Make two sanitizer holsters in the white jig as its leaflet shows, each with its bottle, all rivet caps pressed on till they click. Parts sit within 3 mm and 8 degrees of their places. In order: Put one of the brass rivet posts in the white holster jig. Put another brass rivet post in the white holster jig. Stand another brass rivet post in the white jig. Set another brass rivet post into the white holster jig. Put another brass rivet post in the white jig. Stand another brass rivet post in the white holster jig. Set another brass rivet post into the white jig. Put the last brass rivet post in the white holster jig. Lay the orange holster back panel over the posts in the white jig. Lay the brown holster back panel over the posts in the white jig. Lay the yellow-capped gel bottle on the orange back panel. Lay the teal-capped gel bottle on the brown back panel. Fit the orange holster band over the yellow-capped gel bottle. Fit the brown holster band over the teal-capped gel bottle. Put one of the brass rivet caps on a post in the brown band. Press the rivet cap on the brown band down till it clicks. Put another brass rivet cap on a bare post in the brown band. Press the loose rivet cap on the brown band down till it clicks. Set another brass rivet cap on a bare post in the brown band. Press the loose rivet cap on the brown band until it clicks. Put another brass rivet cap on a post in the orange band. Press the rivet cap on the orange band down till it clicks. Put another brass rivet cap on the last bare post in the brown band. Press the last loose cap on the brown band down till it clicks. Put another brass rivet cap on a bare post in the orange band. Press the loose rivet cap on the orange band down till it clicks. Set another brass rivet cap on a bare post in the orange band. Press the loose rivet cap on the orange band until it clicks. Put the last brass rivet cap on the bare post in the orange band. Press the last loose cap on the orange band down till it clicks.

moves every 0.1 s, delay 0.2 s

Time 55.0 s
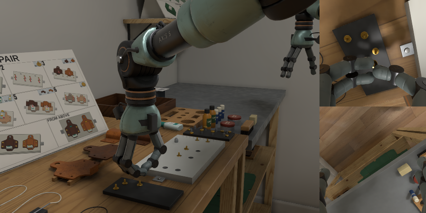C513 R625537548500600500413500451126t500425646i512574647m488574647e664495480 L492571411500600500574500567000t500509629i512493631m488495630e535482351

L534499543500489500500
L534499543500488500500
L534499542500488500500
L535499542500488500500
L534499541500489500500
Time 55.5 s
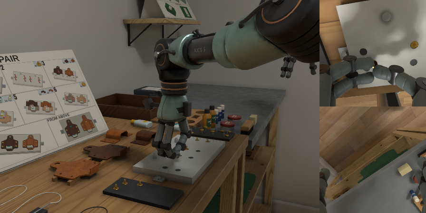C513 R625537548500600500413500451126t500425646i512574647m488574647e664495480 L510571434500600500558500581000t500509629i512493631m488495630e549496366

L532500540500491500500
L526503532500494501500
L516507520500497501500
L509509509500498500500
L503505502
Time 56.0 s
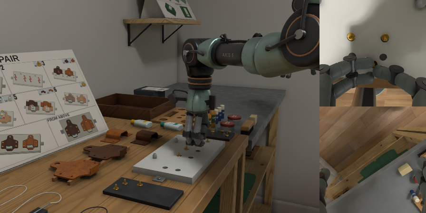C513 R625537548500600500413500451126t500425646i512574647m488574647e664495480 L525573454500600499544501590000t500509629i512493631m488495630e565504385

hold
hold
hold
hold
L500502502
L499505503
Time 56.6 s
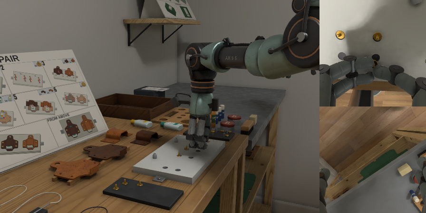C513 R625537548500600500413500451126t500425646i512574647m488574647e664495480 L526575456500600499543501590000t500509629i512493631m488495630e567505388

L500506503
L500504501
L501504499
L501503499
hold
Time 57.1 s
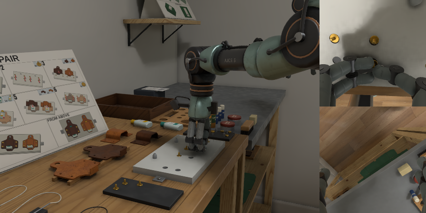C513 R625537548500600500413500451126t500425646i512574647m488574647e664495480 L526577457500600499543501590000t500509629i512493631m488495630e567505390

L500500499
hold
hold
L501499499t500499500
L501498499i500501500
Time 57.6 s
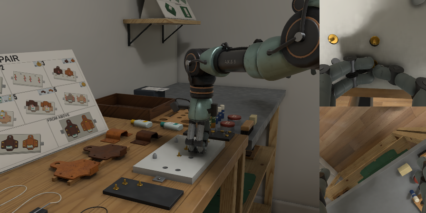C513 R625537548500600500413500451126t500425646i512574647m488574647e664495480 L526578457500600499543501590000t500509629i512493631m488495630e567505390

L501497500t500501500i500499500m500499500
L500495500t500503500i500498500m500497500
L500490500501502500500t500504500i500496500m500496500
L499486499501506500500t500505500i500495500m500495500
L497488500500519500500t500508500i500491500m500490500
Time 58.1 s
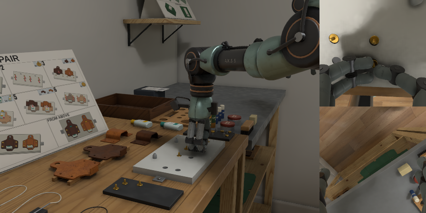C513 R625537548500600500413500451126t500425646i512574647m488574647e664495480 L526577457500600500544500590001t500510629i512492631m488493630e567505390

L494491501500532500500m500491500
L492494501500538500500
L492496501500540500500
L494498501499540500500
L494499501500540500500
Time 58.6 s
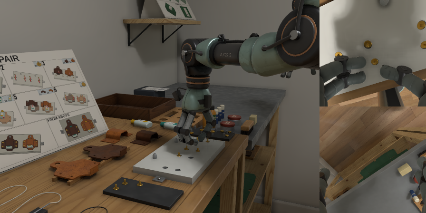C513 R625537548500600500413500451126t500425646i512574647m488574647e664495480 L523572458500600500581500559019t500519629i512483631m488483630e565504390

L494499501500540500500
L494499501500541500500
L494499500500540500500
L493499500500540500500
L493500501500541500500
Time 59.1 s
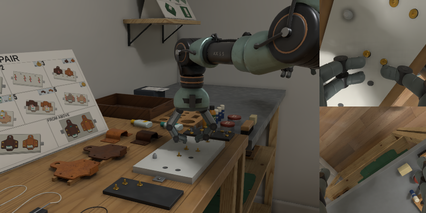C513 R625537548500600500413500451126t500425646i512574647m488574647e664495480 L520572459500600500600500497020t500519629i512482631m488482630e562503391

L493501502500539500500
L494504501500533500500
L496507500500526500500
L498509499500515500500
L500509499
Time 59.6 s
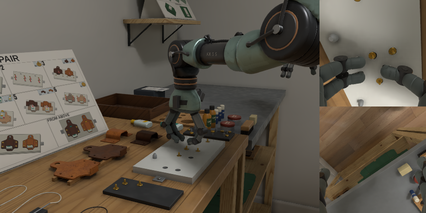C513 R625537548500600500413500451126t500425646i512574647m488574647e664495480 L516574459500600499571500429020t500519629i512482631m488482630e559503393

L502507498
L503504498
L503501497
L503500497
hold
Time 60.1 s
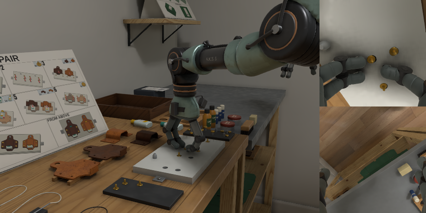C513 R625537548500600500413500451126t500425646i512574647m488574647e664495480 L516578459500600499564500423020t500519629i512482631m488482630e559502394

hold
L500498500
L500496500
L500491500
L500486500
L500481499
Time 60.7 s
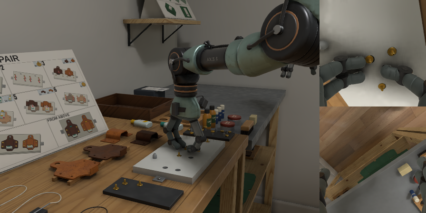C513 R625537548500600500413500451126t500425646i512574647m488574647e664495480 L516578459500600499564500423020t500519629i512482631m488482630e559503393

L501479498
L501485499
L501495499500501500500
hold
hold
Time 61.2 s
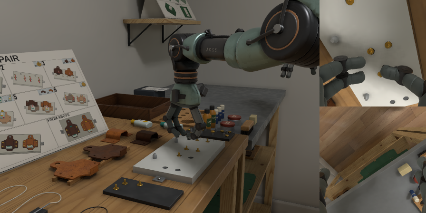C513 R625537548500600500413500451126t500425646i512574647m488574647e664495480 L516569459500600500564500423020t500519629i512482631m488482630e558503391

hold
hold
L500499499
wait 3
L500504500500496500500
L500510500500493500500
L500512500500492500500
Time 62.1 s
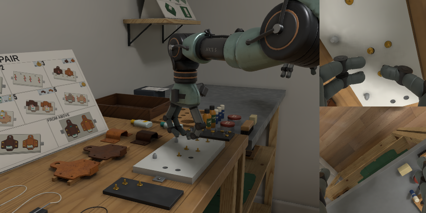C513 R625537548500600500413500451126t500425646i512574647m488574647e664495480 L516569459500600500564500423020t500519629i512482631m488482630e558502391

L500512500500493500500
L500511500500495500500
L501509500
L502507499
L502504498
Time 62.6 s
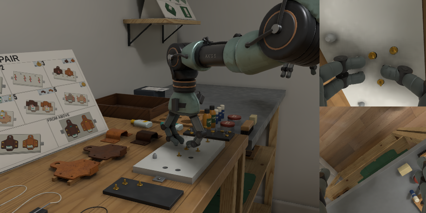C513 R625537548500600500413500451126t500425646i512574647m488574647e664495480 L516575459500600499572499431020t500519629i512482631m488482630e558502394

L503501497
L504500497
L503499498
hold
L500498500
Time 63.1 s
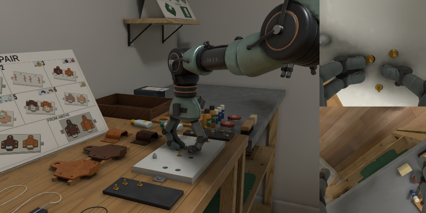C513 R625537548500600500413500451126t500425646i512574647m488574647e664495480 L516578458500600499573499431020t500519629i512482631m488482630e559503393

L499496500
L499491500
L500486500
L501481499
L501479499
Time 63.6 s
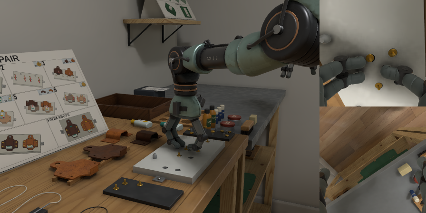C513 R625537548500600500413500451126t500425646i512574647m488574647e664495480 L516576458500600499573499431020t500519629i512482631m488482630e559503393

L501486499
L500495499
hold
L500499499
L501500499
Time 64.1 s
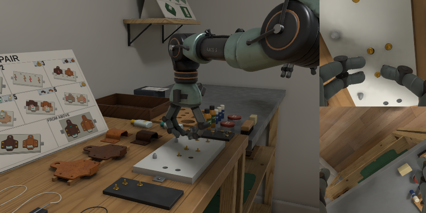C513 R625537548500600500413500451126t500425646i512574647m488574647e664495480 L516569458500600500573500431020t500519629i512482631m488482630e558503391

L501504500501501501500
L500509501
L499512501500502500500
L498512501
L500511500500501500500
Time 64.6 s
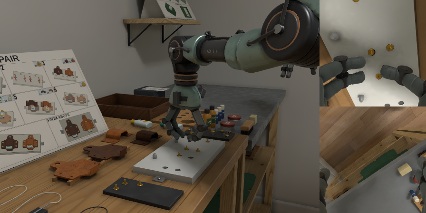C513 R625537548500600500413500451126t500425646i512574647m488574647e664495480 L516571459500600500572500431020t500519629i512482631m488482630e559503392

L501510499
L502507499
L502503498
L503501497
L503500497
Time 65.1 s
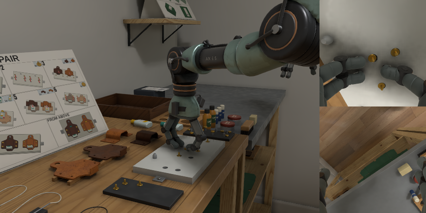C513 R625537548500600500413500451126t500425646i512574647m488574647e664495480 L516577459500600500571500430020t500519629i512482631m488482630e559502394

hold
hold
L500498500
L500496500
L500491500
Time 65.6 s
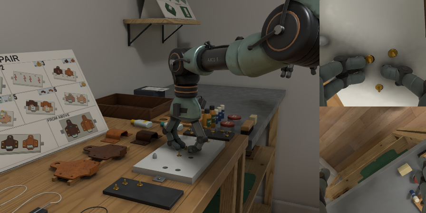C513 R625537548500600500413500451126t500425646i512574647m488574647e664495480 L516578458500600500571500430020t500519629i512482631m488482630e559503393

L500486499
L501481499
L501479499
L500485499
hold
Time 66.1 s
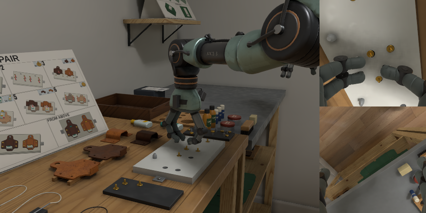C513 R625537548500600500413500451126t500425646i512574647m488574647e664495480 L516573459500600500571500430020t500519629i512482631m488482630e559503392

hold
hold
L499506499
L498513499
L499515499
L500514499
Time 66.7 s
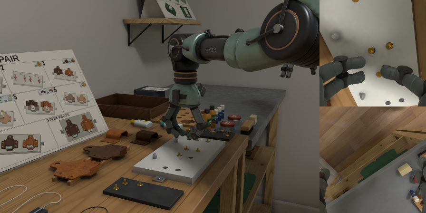C513 R625537548500600500413500451126t500425646i512574647m488574647e664495480 L516569459500600500571500430020t500519629i512482631m488482630e558502391

L500511499
L500507499
L501504500
L501503499
hold
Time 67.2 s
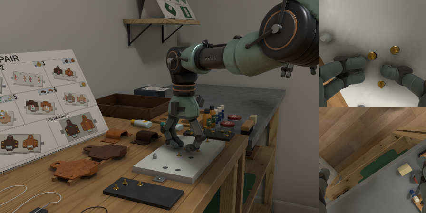C513 R625537548500600500413500451126t500425646i512574647m488574647e664495480 L515577458500600500571500430020t500519629i512482631m488482630e558502393

hold
L502499499
L503498498i500499500
L503498498
L503499498
L504499498
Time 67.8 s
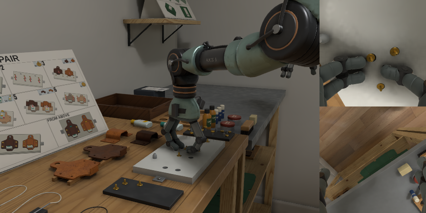C513 R625537548500600500413500451126t500425646i512574647m488574647e664495480 L516578458500600500571500430020t500519629i512482631m488482630e559503393

hold
L502499499
hold
hold
L500498499
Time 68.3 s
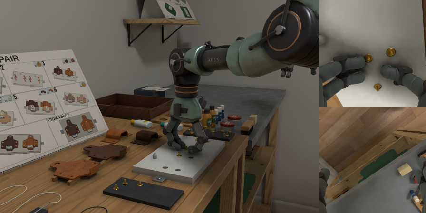C513 R625537548500600500413500451126t500425646i512574647m488574647e664495480 L517578458500600500571500430020t500519629i512482631m488482630e559503392

L499496500
L499492500
L500488500
L501487499
L501488499
L500492499
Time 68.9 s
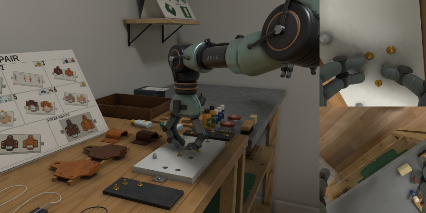C513 R625537548500600500413500451126t500425646i512574647m488574647e664495480 L516575458500600500571500430020t500519629i512482631m488482630e559503392

L500496499
hold
hold
L496499491500494500500t500496500i500504500m500504500
L490499481500485500500t500495500i500505500m500505500
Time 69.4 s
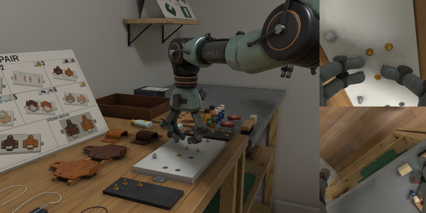C513 R625537548500600500413500451126t500425646i512574647m488574647e664495480 L516572458500600500571500430020t500519629i512482631m488482630e559503391

L485500472500475500500t500495500i500505500
L482500466500466500500t500496500i500505500m500505500
L482499466500461500500t500497500i500504500
L484499469501460500500t500499500i500501500m500501500
L485499471500460500500t500500499i500501499m500501499
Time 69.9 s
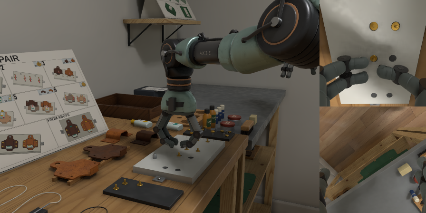C513 R625537548500600500413500451126t500425646i512574647m488574647e664495480 L510572447500600499591500458009t500514630i512487631m488487630e554501381

L485500472500460500500t500498500i500501500m500501500
L486499473500460500500t500500499i500501500m500501500
L486499472500460501500i500501500
L485499471500460501500t500501500m500499500
L484500470500461500500t500499500m500501500
